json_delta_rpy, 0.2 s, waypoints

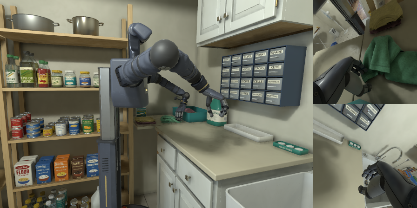R 500 -195 1122, 9 0 -100, 100 1 9, 27, tips 15 26 125, 21 68 125, 4 68 125, -12 68 122, -27 70 110. L 348 522 935, 8 12 -99, 55 83 14, 36, tips 15 -21 124, 21 -72 126, 4 -72 125, -13 -73 122, -27 -75 109. Base. Camera 288 -1078 1286, -9 99 -13, 100 10 1

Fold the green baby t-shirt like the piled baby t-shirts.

{"right": {"position": {"x": 0.0, "y": -0.2, "z": 0.0}, "thumb": {"thumb_x": 0.0, "thumb_y": 0.1, "thumb_z": 0.0}, "index": {"index_x": 0.0, "index_y": -0.1, "index_z": 0.0}, "middle": {"middle_x": 0.0, "middle_y": 0.1, "middle_z": 0.0}, "ring": {"ring_x": 0.0, "ring_y": 0.2, "ring_z": 0.1}, "little": {"little_x": 0.0, "little_y": 0.1, "little_z": 0.0}}, "left": {"position": {"x": 0.1, "y": 0.1, "z": -1.2}, "thumb": {"thumb_x": 0.1, "thumb_y": 0.6, "thumb_z": 0.0}, "index": {"index_x": 0.0, "index_y": -0.1, "index_z": 0.0}, "middle": {"middle_x": 0.0, "middle_y": -0.1, "middle_z": 0.0}, "ring": {"ring_x": 0.0, "ring_y": -0.1, "ring_z": 0.0}, "little": {"little_x": 0.0, "little_y": 0.5, "little_z": 0.0}}}
